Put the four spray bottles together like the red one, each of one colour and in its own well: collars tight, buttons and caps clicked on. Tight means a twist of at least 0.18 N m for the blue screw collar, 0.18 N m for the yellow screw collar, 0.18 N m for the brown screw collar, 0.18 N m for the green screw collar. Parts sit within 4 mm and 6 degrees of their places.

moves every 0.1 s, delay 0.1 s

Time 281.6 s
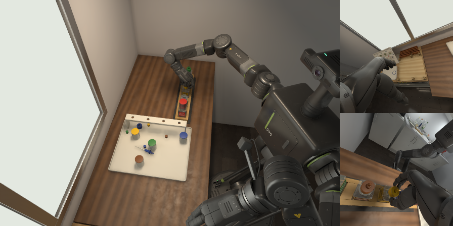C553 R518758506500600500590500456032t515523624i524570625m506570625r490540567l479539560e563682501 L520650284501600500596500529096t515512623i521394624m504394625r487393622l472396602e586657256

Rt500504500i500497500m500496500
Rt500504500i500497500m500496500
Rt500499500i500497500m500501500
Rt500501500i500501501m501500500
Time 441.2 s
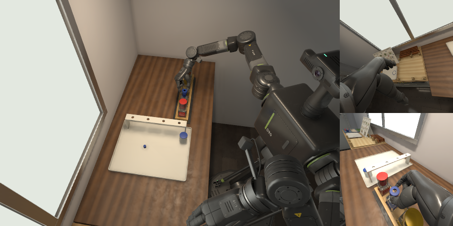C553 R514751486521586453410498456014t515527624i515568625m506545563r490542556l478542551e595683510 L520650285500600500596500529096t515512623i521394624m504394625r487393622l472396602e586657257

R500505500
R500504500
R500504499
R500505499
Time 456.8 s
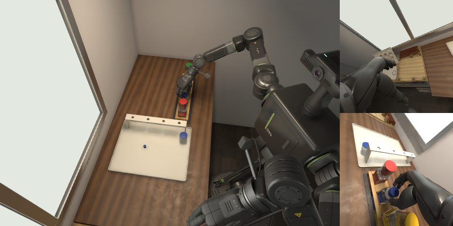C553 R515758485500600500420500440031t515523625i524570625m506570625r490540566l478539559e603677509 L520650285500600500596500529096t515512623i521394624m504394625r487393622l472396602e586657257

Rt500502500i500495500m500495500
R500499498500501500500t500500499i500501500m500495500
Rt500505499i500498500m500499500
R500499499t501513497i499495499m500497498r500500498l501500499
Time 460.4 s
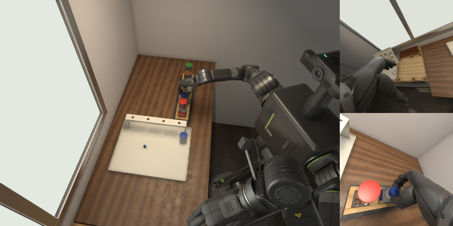C553 R515758485500600500424500565024t514527624i524567625m506566625r490543556l478542551e606725497 L520650284500600500596500529096t515512623i521394624m504394625r487393622l472396602e586657257

R500499500500511500500
R500499499500511500500e490505497
R500498501501511500500e491496503
R500497503501511500500e487455525
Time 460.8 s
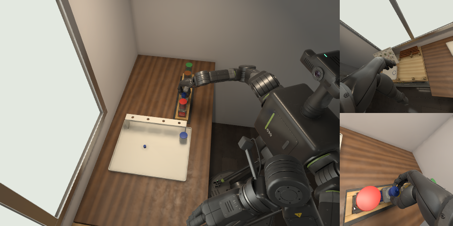C553 R515758485500600499435500576024t514527624i524567625m506566625r490543556l478542551e602725497 L520650285500600500596500529096t515512623i521394624m504394625r487393622l472396602e586657257

R500499499500510500500t504516496i498492498e480429534
R499501496499510499500
R499500497499518500500t502508498i499496499m500496499e471466509
R500499499500531500500t499500500i501500500m500500501e454452507
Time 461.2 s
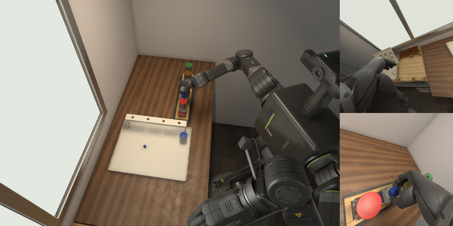C553 R515758485500600499448500586024t515527624i524567625m506566625r490543556l478542551e593704506 L520650285500600500596500529096t515512623i521394624m504394625r487393622l472396602e586657257

R500499499501539499500t499499500i501501500m500501500
R500499499501530499500t500499500i500502500m500502500
R500499499500512500500t501498500i500502500m500502499e482482498
R501500498499483500500t501498500i500503500m500502500e517502504
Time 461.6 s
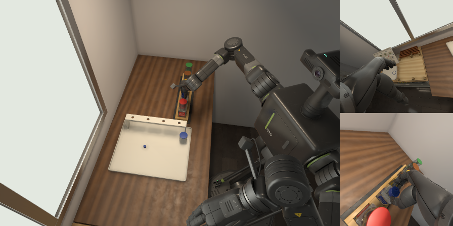C553 R515758485500600500489500599029t514525625i525569625m506568625r490543556l478542551e577688507 L520650284501600500596500529096t515512623i521394624m504394625r487393622l472396602e586657257

R502500499499457500500t501492500i500508500m500509500r500500503l501498502e544506508
R502498501500445500500t500493500i499506500m500508500r500499504l501497503e558503508
R502497501501442501500m500505500r500497504l500499505
R501497500501443501500t500499500r500498505l500499504
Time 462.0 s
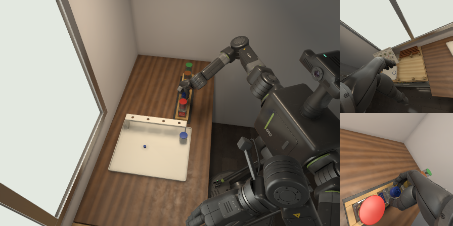C553 R515758485501600499436501576043t515518625i524576625m506576625r490542559l479539554e597690509 L520650285500600500596500529096t515512623i521394624m504394625r487393622l472396602e586657257

R501498499500447501500r500499505
R500498500500453501500l500500502e528487499
R499498500500461502500
R499498500500465501500r500500501l501500502
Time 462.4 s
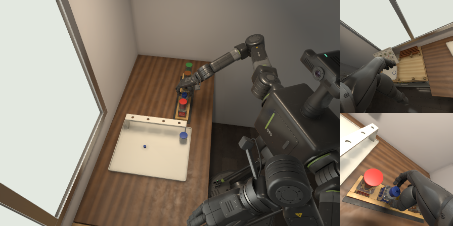C553 R515758485501600500401501515044t515517625i524576625m507577625r491540565l478539558e609685509 L521650285500600500596500529096t515512623i521394624m504394625r487393622l472396602e586657257

R500498500500467501500e489469500
R499498500500471501500l500500501
R499499500500474501500
R499499499500474500500
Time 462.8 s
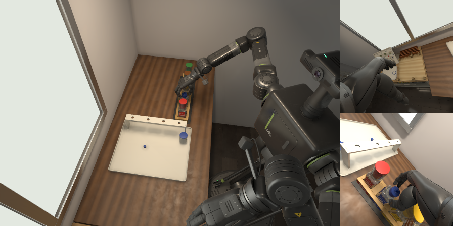C553 R515758485500600500404500471044t515517625i524576625m507577625r491540566l479539559e606676509 L520650285500600500596500529096t515512623i521394624m504394625r487393622l472396602e586658257

R500499499500474500500
R500499498500469500500
R501499499500461500500
R500499498499455500500
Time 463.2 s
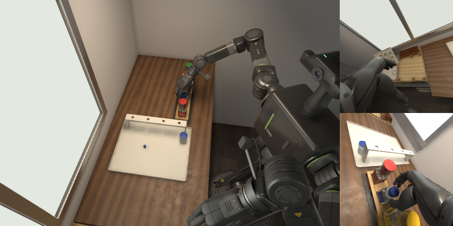C553 R515758485500600501424500435044t515517625i524576625m506577625r491540566l478539559e601682510 L521650285500600500596500529096t515512623i521394624m504394625r487393622l472396602e586658257

R500499498500449500500
R500499498500444500500
R500499499500442500500
R500499499500441500500t500504500i500497500m500498500
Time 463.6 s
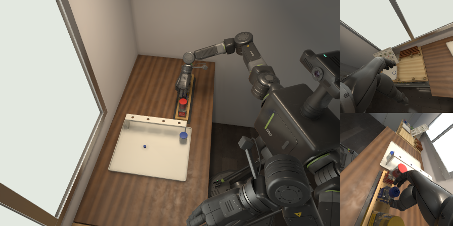C553 R515758485499600500488499401044t515517625i524576625m507577625r491540566l478539559e584684508 L520650285500600500596500529096t515512623i521394624m504394625r487393622l472396602e586658257

R500499499501441500500t500506500i500495500m500495500
R500499499501445499500i500495500
R501500500501464499500t500505500i500495500m500495500
R501500500501484499500t500505500i500495500m500495500
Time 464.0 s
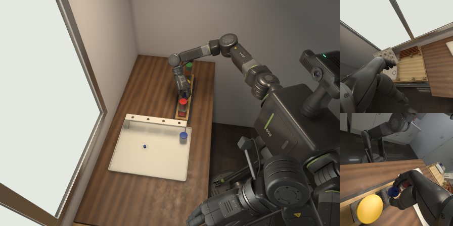C553 R515758485500600499562499421033t515523625i524571625m506572625r491540566l478539559e567684503 L520650284500600500596500529096t515512623i521394624m504394625r487393622l472396602e586658257

Rt500505500i500495500m500495500
Rt500502500i500499500m500495500
R501499500501500500500t500500499m500495500
Rt501505499i500497500m500499500
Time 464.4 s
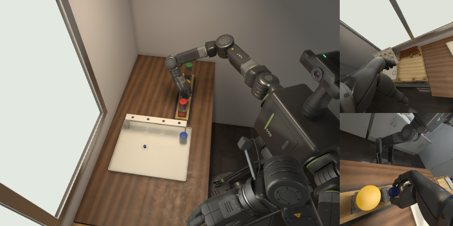C553 R515758485500600499567499426027t515525625i524568626m506567625r491540566l478539559e566684503 L520650285500600500596500529096t515512623i521394624m504394625r487393622l472396602e586658257

Rt501512498i499494499m500498499r499501499l501500499
Rt501515497i499494498m500497498r500500497l501500497
Rt501513497i499494498m500495498r500500497
Rt501513497i499492498m499494498r500500497l501500497
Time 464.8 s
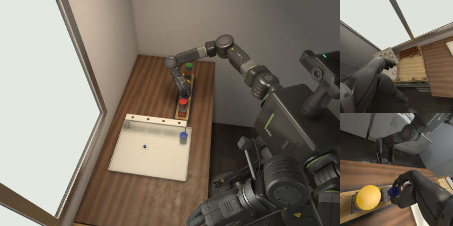C553 R515758485500600500567500426025t515527625i524568625m507567625r490540563l479539557e566684503 L520650285501600500596500529096t515512623i521394624m504394625r487393622l472396602e586658257

R502499499r500500497
Rr500500497l500501498
R502499500t502514496m500494498r500500497l500500498
Ri499492498l500500498
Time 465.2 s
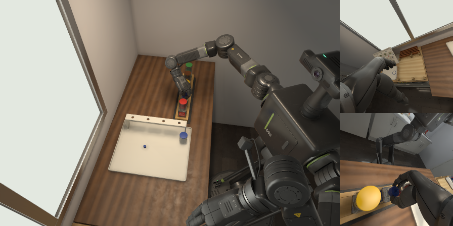C553 R515758485500600500567500426024t515527625i524567625m506566625r490540560l479540554e567684503 L520650285500600500596500529096t515512623i521394624m504394625r487393622l472396602e586658257

Rr500501498l500501498
R501499499t502515496i499491498
R501499499500513500500r499501498l500501499
R501499499500535500500m500493498r499501499l500501499
R501500500500551500500t502516496
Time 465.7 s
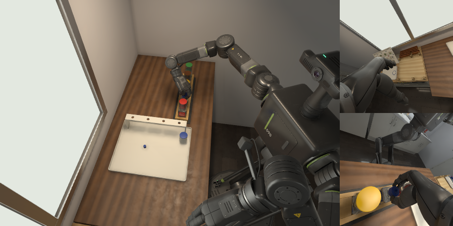C553 R515758485500600500557500418024t514527624i524567626m506566625r490541557l479541552e571684505 L520650284501600500596500529096t515512623i521394624m504394625r487393622l472396602e586658257

R502499500500557501500t502517495i499491497r500502499l500501499e548500513 Le499500500
R502499500500558501500
R501500499500560501500t504517496m500492497
R501500499500556500500
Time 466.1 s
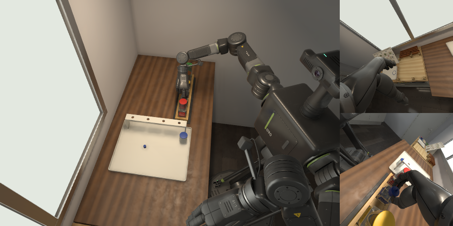C553 R515758486500600500480500402024t513528624i524567625m506566625r490543556l478542551e591683509 L520650285500600500596500529096t515512623i521394624m504394625r487393622l472396602e585658257

R501499499500553500500e542494501
R501500499500548501500t503512497i499494499m499495498
R500500499500539501500t500504499i500498500m500499500
R500499499500530501500t500499500i500501500m500501500
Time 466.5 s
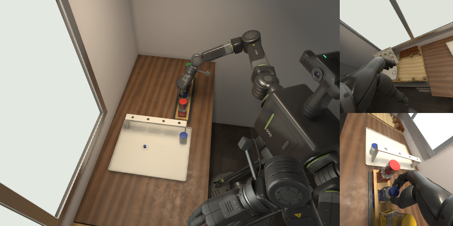C553 R515758486500600500420500440024t514527625i525567625m506566625r490543556l478542551e604679509 L521650284500600500596500529096t515512623i521394624m504394625r487393622l472396602e585658257

R500500499500526500500t500499500i500501500m500501500
R500500498500525500500t501498500i500502500m500502500e500486499
R500499497500520501500t501498500i500502500m500502500
R499498498500512501500t501494500i500506500m500506500r500499502l500499501
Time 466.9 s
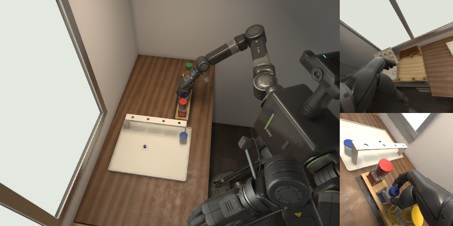C553 R515758485500600500404501473029t514525625i525569625m506569625r490543556l478542551e605673509 L520650285500600500596500529096t515512623i521394624m504394625r487393622l472396602e585657257

R501499499500500500500t501492500i499507500m500507500r500497503l500498504
R500499499500488500500t501494500i499505500r500498506l501497504
R500499500500479500500r500499504l501499505e499506501
R499499500500476500500r500500503
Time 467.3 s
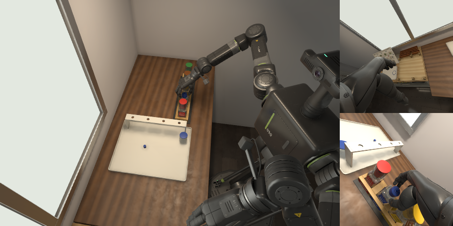C553 R516758485500600500405500468043t515517625i524576625m506576625r490540561l478539555e604673509 L520650285500600500596500529096t515512623i521394624m504394625r487393622l472396602e585658257

R499498499500475500500r500500502l500500503
R500499499500468500500r500500502
R500499499500460500500r500500502l500500502
R500499498500453500500r500500502
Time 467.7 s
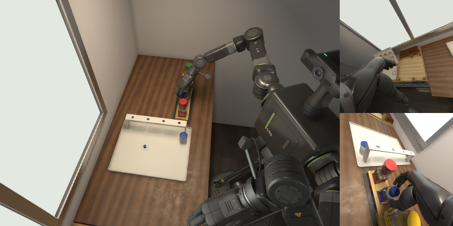C553 R516758486500600500426500433044t515517625i524576625m506576625r490540564l478539558e600680510 L520650285500600500596500529096t515512623i521394624m504394625r487393622l472396602e585658257

R500499498500448500500r500500502
R499499499500444500500
R499498499500441500500
R500499499501441500500
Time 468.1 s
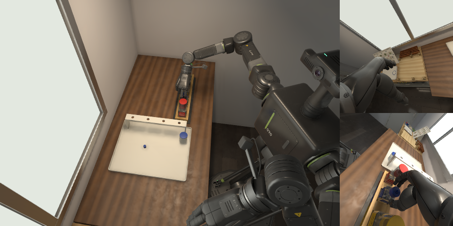C553 R515758486500600499493499400044t515517625i524576625m506576625r490540566l478539559e582683508 L520650285500600500596500529096t515512623i521394624m504394625r487393622l472396602e585658257

R501500499501442500500
R501500500501442500500
R501499500501441500500
R501499500502442500500t500505500i500496500m500496500
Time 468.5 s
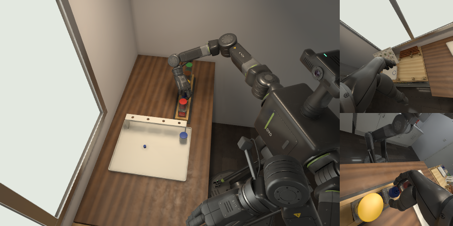C553 R515758485499600499569500427044t515517625i524576625m506576625r490540566l478539559e565683502 L520650284500600500596500529096t515512623i521394624m504394625r487393622l472396602e585658257

R500500499502441500500t500506500i500495500m500495500
R501500500502448500500i500495500m500495500e484498492 Le501500500
R501500500501468499500t500505500i500495500m500495500
R501499500501488500500t500505500i500495500m500495500
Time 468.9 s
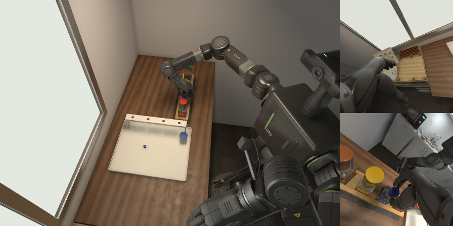C553 R515758485500600499600500495033t515522625i524571625m506571625r490540566l478539559e559683499 L520650284501600500596500529096t515512623i521394624m504394625r487393622l472396602e586658257

Rt500505500i500495500m500495500
Rt500501500i500495500m500495500
Rt500505498i500498499m500499499
Rt501512497i499497499m500497498r500500498l501500498
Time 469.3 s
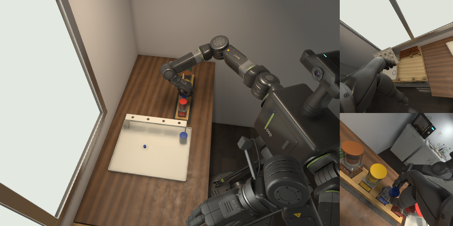C553 R515758485500600500600500500027t515524625i524566626m506566626r490540566l478539559e559683499 L520650285500600500596500529096t515512623i521394624m504394625r487393622l472396602e586657257

Rt502518495i499494498m500495497r500500497
Rt502517496i499492498m499493498r500500497l501500497
R501499499500507500500r500500497
R501499499500527500500r500500497l500500498
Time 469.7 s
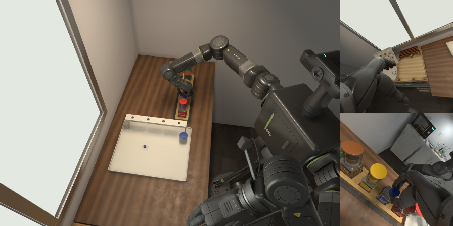C553 R515758485500600500600500499025t515527624i524567625m506567625r490540563l479539557e559683499 L520650285501600500596500529096t515512623i521394624m504394625r487393622l472396602e586657257

R501499500500547500500t502515496m500492497r500500497l500500498
R501499500500556500500r500500497l500501498
R501499500500558500500
R501499500500559500500r500501497l500501498
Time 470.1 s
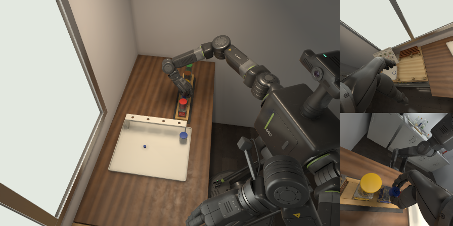C553 R515758485500600500579500438025t515527624i524566625m506567625r490540559l479540554e565684502 L520650285501600500596500529096t515512623i521394624m504394625r487393622l472396602e586657257

R502499500500559501500
R502499499500559501500
R501499499500558501500r499501499l500501498e552500512 Le500500500
R501499500500558501500
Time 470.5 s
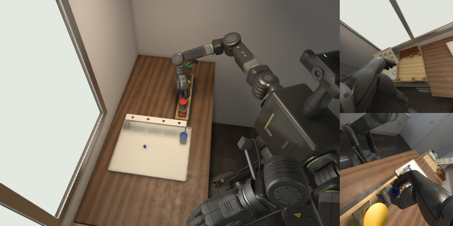C553 R515758485501600501506501400025t515527624i524566625m506567625r490541557l478541552e583683508 L520650285501600500596500529096t515512623i521394624m504394625r487393622l472396602e586657257

R501499499499557501500
R501499500500554501500r500502499
R501499500500550501500t502513497i499493498m500494498r500501499
R501499499500540501500t501505499i499497499m500497499e523484499
